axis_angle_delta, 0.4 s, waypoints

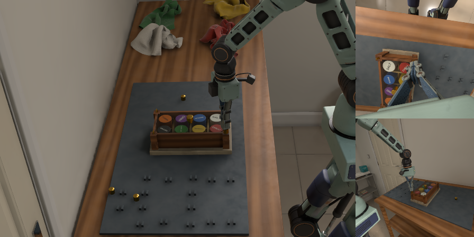R 412 -115 130, 1 0 -100, -28 96 0, 0. Base. Camera 548 1333 1261, 1 -80 -60, -100 4 -7

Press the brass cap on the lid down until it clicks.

position: 3.3 2.1 2.0; rotation: 0.38 -0.92 0.05 0.2; gripper: 2.9
base: 0.0 0.0 0.0
